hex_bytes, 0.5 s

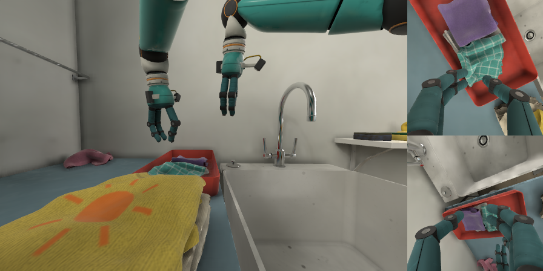R 81 -61 417, 0 96 26, -36 25 -90, 40, tips 0 -29 145, 12 28 147, -12 28 147. L -116 24 415, 8 98 16, 83 3 -56, 26, tips 0 22 146, 12 -21 147, -12 -21 147. Base. Head -3 3. Camera 159, 0 5 100, 100 0 0

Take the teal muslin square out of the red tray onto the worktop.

8138017F57FA81E825AE18008008008008008008008008007C28828437E67B1C14CBA800800800800800800800800800800800800800800
